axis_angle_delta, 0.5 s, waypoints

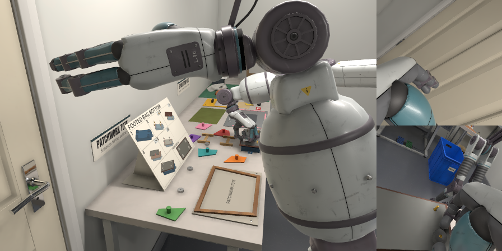R 686 -565 47, 1 1 -100, -91 41 0, 14, tips 24 34 133, 26 82 135, 9 54 92. L 839 366 587, 89 -45 -9, -43 -88 19, 119, tips 21 14 152, 30 -130 154, 6 -130 154. Base. Camera 608 736 636, 26 -89 -36, -96 -28 -1

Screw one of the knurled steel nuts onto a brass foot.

right position: -0.1 -0.2 0.1; rotation: -0.19 0.10 0.98 6.6; gripper: 1.2; thumb: 0.0 0.2 0.0; index: 0.0 -0.2 0.0; middle: 0.0 0.0 0.0
left position: 0.0 0.0 0.0; rotation: 0.00 -0.47 -0.88 0.1; thumb: 0.0 0.0 0.0; index: 0.0 0.0 0.0; middle: 0.0 0.0 0.0
base: 0.0 0.0 0.0
